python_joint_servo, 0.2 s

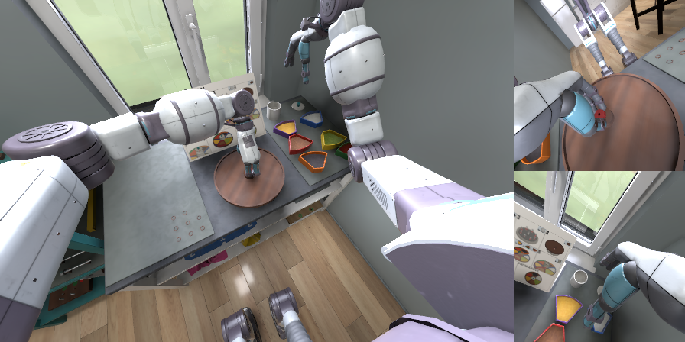R joints 68 32 -1 96 33 -99 4, 808 -437 324, -1 0 -100, 100 0 -1, 119, tips 21 -14 152, 30 130 154, 6 130 155. L joints 102 8 -96 78 112 -90 -109, 583 -142 90, 0 -1 -100, 100 4 0, 17, tips 21 -38 153, 34 -74 155, 9 -76 155. Torso joints 437. Base. Head -22 56. Camera 202 -26 673, 51 -20 -83, -37 -93 0
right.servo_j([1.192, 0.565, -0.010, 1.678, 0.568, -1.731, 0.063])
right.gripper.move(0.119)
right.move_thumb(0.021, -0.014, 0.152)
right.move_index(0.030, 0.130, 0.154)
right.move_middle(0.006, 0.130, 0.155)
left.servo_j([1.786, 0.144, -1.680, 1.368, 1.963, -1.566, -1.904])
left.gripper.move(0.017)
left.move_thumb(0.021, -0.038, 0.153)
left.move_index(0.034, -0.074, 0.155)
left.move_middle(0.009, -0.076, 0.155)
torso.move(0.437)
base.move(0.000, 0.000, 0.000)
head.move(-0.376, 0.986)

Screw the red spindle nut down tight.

left.servo_j([1.830, 0.034, -1.754, 1.323, 1.876, -1.770, -2.289])
left.gripper.move(0.002)
left.move_thumb(0.021, -0.050, 0.149)
left.move_index(0.032, -0.066, 0.152)
left.move_middle(0.008, -0.067, 0.151)
head.move(-0.373, 0.986)
